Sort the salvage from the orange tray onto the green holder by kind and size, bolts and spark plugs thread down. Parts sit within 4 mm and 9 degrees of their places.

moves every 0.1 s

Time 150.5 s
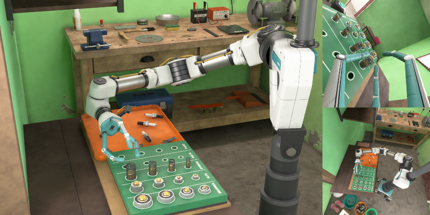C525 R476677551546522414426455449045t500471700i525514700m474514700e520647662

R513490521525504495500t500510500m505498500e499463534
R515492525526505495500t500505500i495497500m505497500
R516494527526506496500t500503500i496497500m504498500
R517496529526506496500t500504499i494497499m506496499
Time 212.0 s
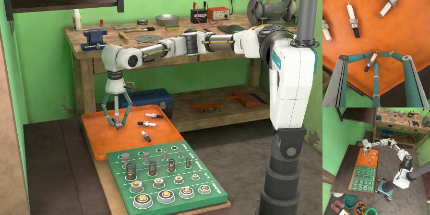C525 R457700647500600500418500442035t500476700i521512700m479512700e535629696

Rt500504500i497498500m503498500
Rt500506500i492495500m508495500
Rt500506500i495497500m505497500
Rt500506500i495497500m505497500
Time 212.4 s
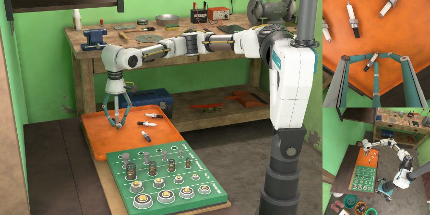C525 R457700647500600500418500442023t500482700i515508700m484509700e535629696

Rt500504499i496498499m505497498
Rt500508497i489494496m512493496
R501498499t500511496i486491494m514492494
R501494499i489492495m510494496
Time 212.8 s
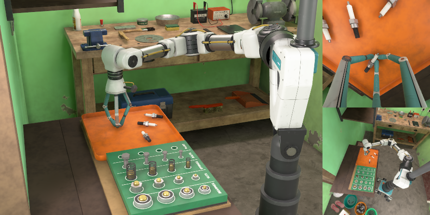C525 R457700647500600500418500442009t500486699i507506698m493506698e535629696

R501489499t500512496i493492497m508492496
R501481499i496492498m506492497
R501476499m505491497
R501480499i496492498
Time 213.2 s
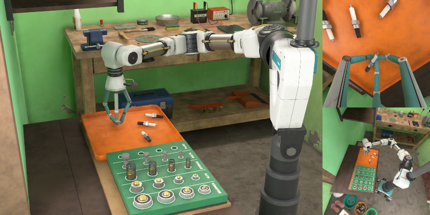C525 R457696647500600500418500442007t500486699i506506697m495505697e534627697

R501487499t500513496i495491498m505490497
Rt500515495i493490497m507489496
Rt500516494i492488495m509487495
Rt500515495i493488496m508487495
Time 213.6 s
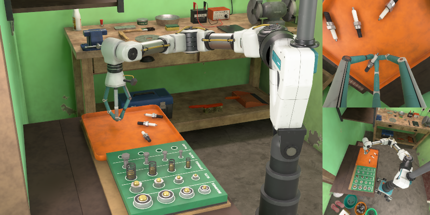C525 R457693647500600500418500442006t500486699i506505698m495505697e534626697

Rt500514496i495489497m506488496
R501497497499501499500t500513495i497490497m505489496
R501494495495501498500t500513496i498491498m504490497
R502490490490502497500t500512496i499492499m502491498e500495502
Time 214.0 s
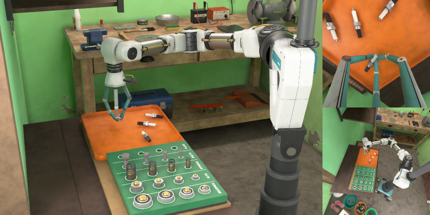C525 R457692646501600498418500443007t500485699i506504698m494504697e534626696

R502486484484503495500t500513496m502490498e501497502
R503483478480504493500i499492498e500498501
R503481472478504492500t500512496i500492498m502491497
R504482467478504492500i501493499m501492498
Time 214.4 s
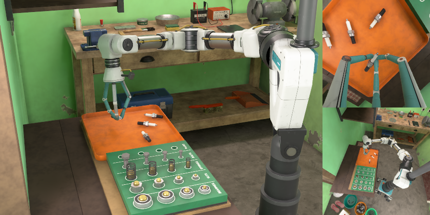C525 R458688639507598479416495447007t500484699i507504698m494504698e534625697

R504482464478504492500t500508498i503497500m498496500
R505483462478504491500t500509497i502496500m499495499
R505484460477504491500t500510497
R505485459477504490500t500512497
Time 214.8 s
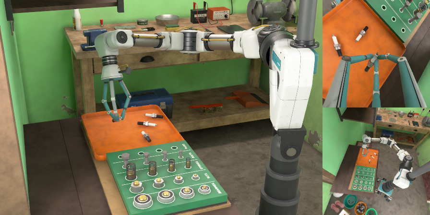C525 R459682626515588456413491452008t500484699i507505698m494504698e533628695

R505486457478504490500t500513496i501494500m500493499
R506487456478504490500i501494499m501493498
R505488456478504490500t500509497i501494499m500493499
R506490456478503490500i502495499m500494499e496517488
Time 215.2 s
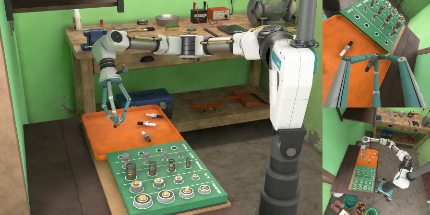C525 R461677611521573435409490459008t500485699i507505698m494504697e531632692

R506491456478503490500t500508497i502496500m499495499e494518486
R506493456478503490500t500509497e496520486
R506495456478502489500t500512496i501495500m500494499
R505497458478502489500t500514495i500493499m502492498
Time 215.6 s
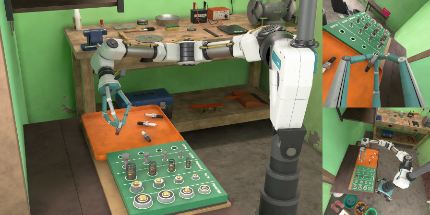C525 R463674596526552419407491464008t500485699i507505698m494505697e530638688

R505500459478502489500t500515495
R505502462478502489500t500513496m502491498
R506506465478502489500t500511496
R505508470480501489500
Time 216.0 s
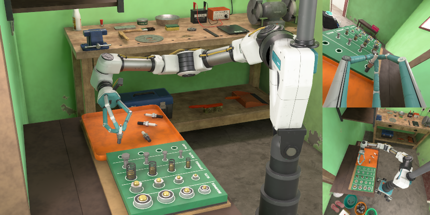C525 R464673583530528409406494467008t500485699i507505698m494504697e530648681

R504510476483501491500
R503509483487501493500t500515495i500493499
Rt500516495i500492499m502491498
hold
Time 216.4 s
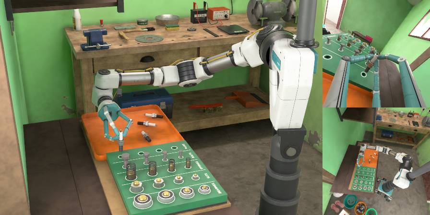C525 R465675577530510405405497469008t500485699i507505698m494504697e530656674

Rt500513496
Rt500512496
hold
R501500499t500511497i501493499m501492499
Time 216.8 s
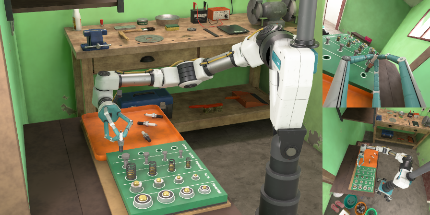C525 R465675577530509405405497469008t500485699i507504698m494504697e530656674

R501508498501500499500t500510497i493496496m506496497
R500516498502500497500
R500519498t500509497i494496497m504496497
R500516498
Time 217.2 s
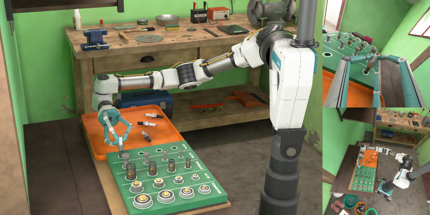C525 R465680577531509405405500469007t500486699i506506697m495506697e530657672

R501509498t500510497i493493497m507493497
Rt500511497i493492497
Rm508492497
hold
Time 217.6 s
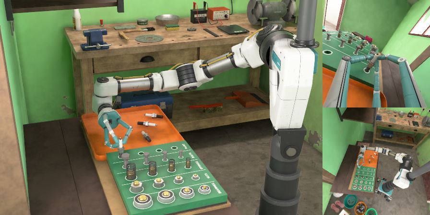C525 R465682576531509405405501469007t500486699i506505697m495505697e530658671

Rt500510497m507493497
R501499499i494493497m505494497
R501500499t500508498i496494498m504495498e497496499
R501502499m503495498
R501505499i497495498
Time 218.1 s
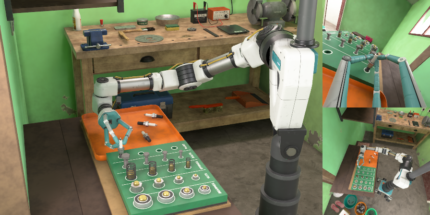C525 R465682576531510405405500469007t500485699i506505698m495505697e529657671

R501507499m502496498
R502507499t500507498i498495499m502496499
hold
hold
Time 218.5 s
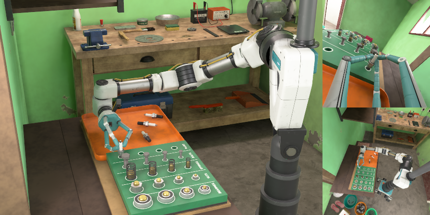C525 R465685576531510405405501469008t500485699i506506698m494506697e529658671

R501499499
Rm502496499
Rt500506498m501496499
Rt500505499i499497499m501497500
Rt500502500i500499500m500499500
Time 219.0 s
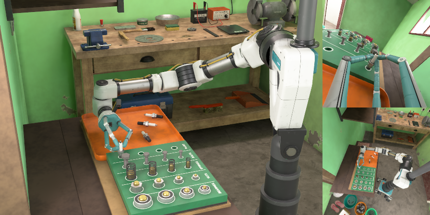C525 R465685576531510405405501469008t500485700i506506698m494506698e529658671

Rt500499500i501500500m499500500
Ri501501500m499501500
Rt500498500i502501500m498501500
Rt500498500i503501500m498501500
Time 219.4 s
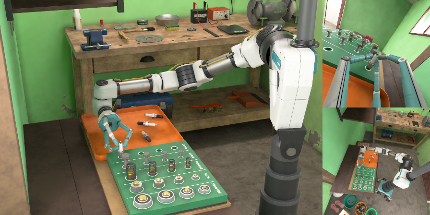C525 R465685576531510405405501469012t500483700i508507698m493507698e529658671

Rt500495499i507503500m494503500
Rt500497500i507503501m492503501
Rt500499500i506502501m493502501
Ri504501501m495501501
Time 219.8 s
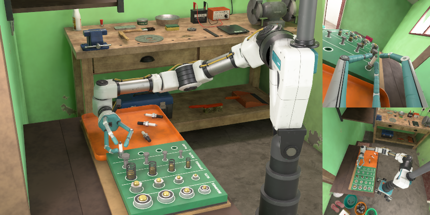C525 R465685576531510405405501469025t500479699i516510699m485509699e529658670

hold
hold
hold
R499496506
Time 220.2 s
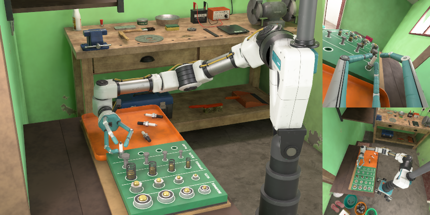C525 R465685576531510405405501469027t500480699i517510699m484510699e529658670

R497492512500500501500m498501501
R498489515502499503500
R501489513505499507500m499500500
R506488513510498512500
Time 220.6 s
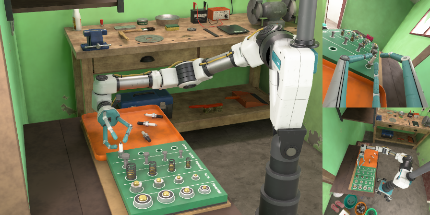C525 R464682581531513406405498469028t500480699i517510699m482510700e529656673

R509487516513498517500t500497500i503502500m498501500
R511486522516497519500i504502500m497502500
R513487526516496520500t500497500
R515490530517494520500e512475535
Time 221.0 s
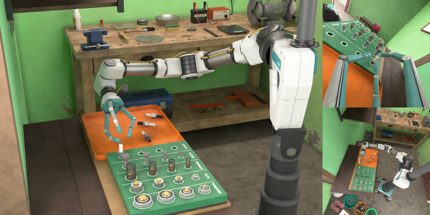C525 R467680588529535411408484464035t500476699i521512699m479512699e532650683

R516492532517494520500
R517493534517493520500
R519495535517492519500
R519497537517491518500
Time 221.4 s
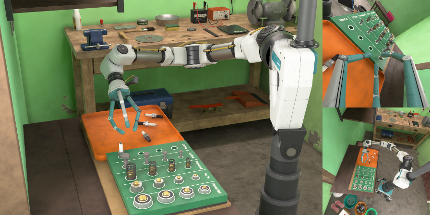C525 R472680600525557421416472453035t500476699i521512699m479512699e537643694

R519499537517490518500
R519500538518490517500
R520501538518489517500
R520502538518488516500
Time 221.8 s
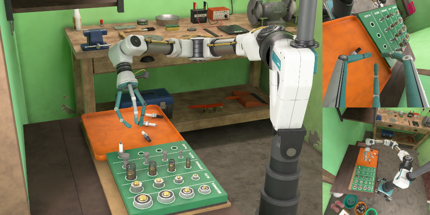C525 R478681614520575437428468438035t500476699i521512699m479512699e543637702

R519503538518488515500e518483520
R519505537518487514500
R519506536519487514500
R519507534519487513500
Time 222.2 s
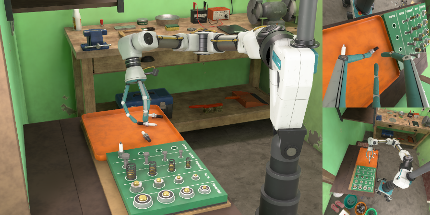C525 R483684627514588456443471423035t500476699i521512699m479512699e549632708

R518507532520486513500
R517508530520486512500
R516509528520485511500
R515511524520485510500
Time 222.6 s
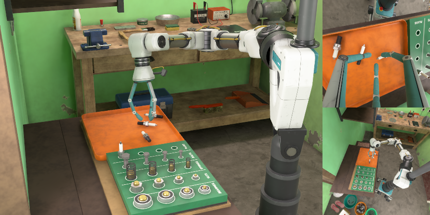C525 R488688639507597478459482410035t500476699i521512699m479512699e553630712

R513511521520486509500
R511510516518487507500
R508508511515489505500
R505505505510493503500
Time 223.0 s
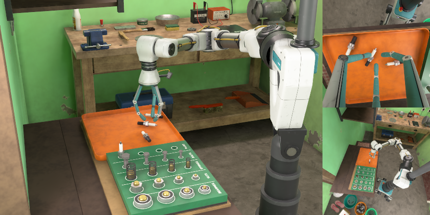C525 R490692646501600497473497404035t500476699i521512699m479512699e554630712

hold
R501500500502499501500
hold
hold
hold
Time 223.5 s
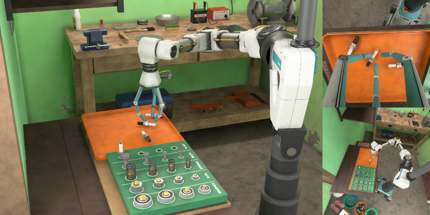C525 R491692647500600500475500403035t500476699i521512699m479512699e554630712

R501504498500502500500
R501509497500504500500
R501515497
R501517498
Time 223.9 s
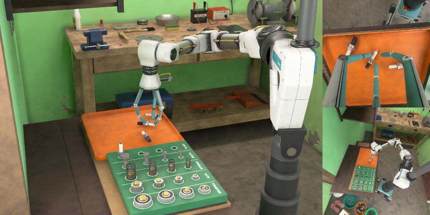C525 R491696646500600500472500404035t500476699i521512699m479512699e554631712

R501516499
R501512499
R501507499
hold
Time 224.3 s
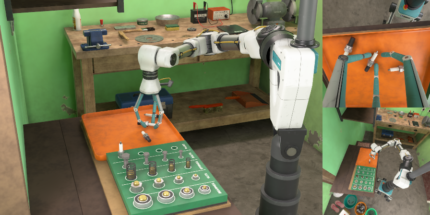C525 R491700646500600500472500404035t500476699i521512699m479512699e554633712

hold
Rt500503500i498499500m502499500
Rt500508500i493496500m507496500
Rt500501500i499499500m502499500
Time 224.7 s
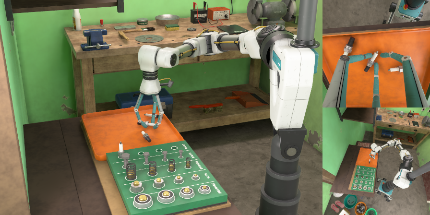C525 R491700646500600500472500404026t500481700i517510699m483510700e554633712

Rt500506498i493496498m508496498
Rt500512496i485492495m515491495
Rt500518495i478488492m521487492
Ri484489494m515490494
